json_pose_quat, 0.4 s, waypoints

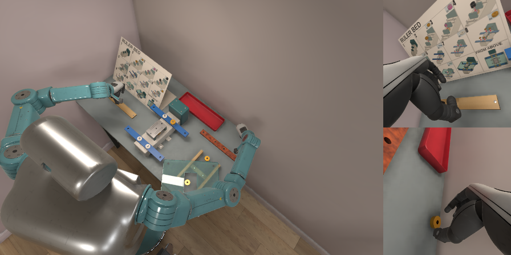R 604 -508 43, 24 -34 -91, 81 59 0, 26, tips 15 18 124, 15 75 125, 7 44 74. L 541 185 151, 0 0 -100, -99 -11 0, 21, tips 17 -22 106, 17 -72 107, 6 -43 74. Base. Camera 19 -303 1120, 44 7 -90, 30 -95 7
{"right": {"position": [0.604, -0.508, 0.043], "rotation": [0.191, 0.444, 0.870, -0.099], "gripper": 0.026, "thumb": [0.015, 0.018, 0.124], "index": [0.015, 0.075, 0.125], "middle": [0.007, 0.044, 0.074]}, "left": {"position": [0.541, 0.185, 0.151], "rotation": [0.000, 0.746, -0.666, 0.001], "gripper": 0.021, "thumb": [0.017, -0.022, 0.106], "index": [0.017, -0.072, 0.107], "middle": [0.006, -0.043, 0.074]}, "base": [0.000, 0.000, 0.000]}

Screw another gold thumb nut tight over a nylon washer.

{"right": {"position": [0.614, -0.518, 0.016], "rotation": [0.194, 0.442, 0.870, -0.098], "middle": [0.007, 0.044, 0.073]}, "left": {"position": [0.542, 0.185, 0.151], "index": [0.016, -0.073, 0.107], "middle": [0.006, -0.043, 0.073]}}
